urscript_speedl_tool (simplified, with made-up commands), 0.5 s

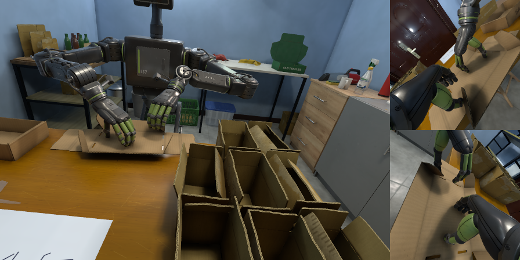R -222 367 598, 0 100 -2, 96 -1 -28, 74, tips 15 2 124, 21 92 125, 4 91 125, -12 91 122, -27 92 108. L -104 332 657, -12 95 -28, 36 31 88, 45, tips 14 -17 125, 21 -77 125, 4 -78 125, -12 -79 122, -27 -81 109. Base. Camera 384, 5 46 89, 99 -11 0

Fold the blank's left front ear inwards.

right: speedl(in_tool([-0.001, -0.001, 0.000, 0.00, 0.00, 0.00]), a=5)
right: rq_move(58)
right: set_thumb([0.000, 0.000, 0.000])
right: set_index([0.000, 0.000, 0.000])
right: set_middle([0.000, 0.000, 0.000])
right: set_ring([0.000, 0.000, 0.000])
right: set_little([0.000, 0.000, 0.000])
left: speedl(in_tool([-0.032, 0.007, -0.030, -0.04, 0.02, 0.09]), a=5)
left: rq_move(104)
left: set_thumb([0.002, 0.014, -0.001])
left: set_index([0.000, -0.011, 0.000])
left: set_middle([0.000, -0.008, -0.001])
left: set_ring([0.000, -0.007, 0.000])
left: set_little([0.000, -0.007, 0.000])
set_base([0.000, 0.000, 0.000])
